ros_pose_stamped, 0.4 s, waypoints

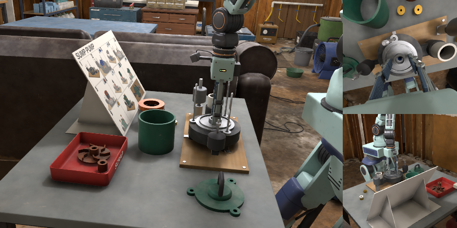R 333 -175 90, 0 0 -100, -18 -98 0, 56. Base. Camera 572 711 481, -10 -91 -40, -99 9 5
pose: {position: {x: 0.3334, y: -0.1750, z: 0.0897}, orientation: {x: 0.996, y: -0.092, z: 0.002, w: 0.001}}
gripper: {position: 0.0563}
base: {forward: 0.0000, left: 0.0000, turn_left: 0.000}

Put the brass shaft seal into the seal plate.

pose: {position: {x: 0.3325, y: -0.1833, z: 0.1906}, orientation: {x: 0.996, y: -0.091, z: 0.003, w: 0.001}}
base: {forward: -0.0001, left: 0.0000, turn_left: 0.000}
